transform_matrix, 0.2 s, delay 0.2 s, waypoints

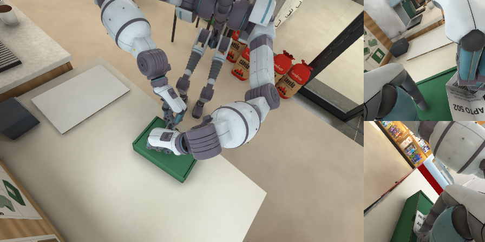R 804 -16 104, 36 5 -93, 30 94 16, 0, tips 22 49 151, 25 65 153, 9 56 79. L 914 -10 95, 0 -1 -100, -3 100 -1, 11, tips 22 -35 154, 23 -80 155, 9 -54 93. Base. Camera 1159 53 740, -52 -4 -85, -33 93 16
right matrix: -0.885 0.297 0.357 0.804 0.335 0.941 0.046 -0.016 -0.323 0.161 -0.933 0.104; gripper: 0.000; thumb: 0.022 0.049 0.151; index: 0.025 0.065 0.153; middle: 0.009 0.056 0.079
left matrix: -0.999 -0.034 -0.002 0.914 -0.034 0.999 -0.013 -0.010 0.003 -0.013 -1.000 0.095; gripper: 0.011; thumb: 0.022 -0.035 0.154; index: 0.023 -0.080 0.155; middle: 0.009 -0.054 0.093
base: 0.000 0.000 0.000

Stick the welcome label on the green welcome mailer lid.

right matrix: -0.884 0.300 0.359 0.808 0.339 0.939 0.051 -0.015 -0.322 0.166 -0.932 0.115; thumb: 0.022 0.048 0.151; index: 0.025 0.064 0.153; middle: 0.009 0.055 0.079
left matrix: -0.999 -0.032 0.010 0.916 -0.032 0.999 -0.016 -0.009 -0.009 -0.017 -1.000 0.085; gripper: 0.012; thumb: 0.016 -0.036 0.153; index: 0.022 -0.082 0.155
base: 0.001 0.000 0.000
